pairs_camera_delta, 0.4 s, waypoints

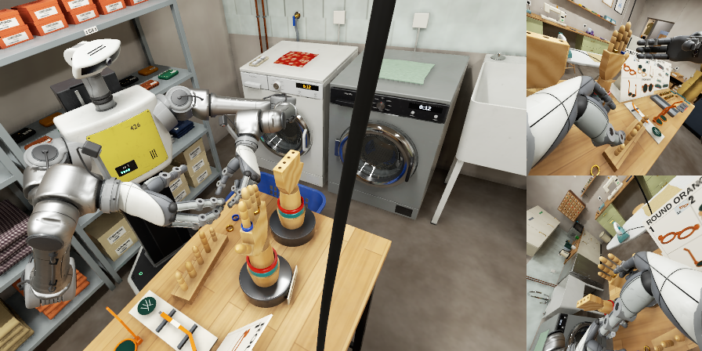R -130 20 625, 67 -31 67, 67 64 -38, 104, tips 9 -10 133, 25 112 135, 7 113 135, -11 113 131. L -100 56 813, -57 82 0, -62 -43 66, 31, tips 13 -17 134, 16 -82 135, 7 -47 80, -11 -43 71. Base. Camera 728, -12 -75 -65

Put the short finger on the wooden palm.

R: position x=+0 y=+1 z=+0 rotation rx=+0.0 ry=+0.1 rz=-0.1 | L: position x=-26 y=+58 z=+42 rotation rx=+0.1 ry=+2.4 rz=+2.8 grip=-15 thumb thumb_x=+1 thumb_y=-10 thumb_z=+0 index index_x=+0 index_y=+11 index_z=+0 middle middle_x=+0 middle_y=+0 middle_z=+0 ring ring_x=+0 ring_y=+0 ring_z=+0 | base forward=+0 left=+0 turn_left=+0.0
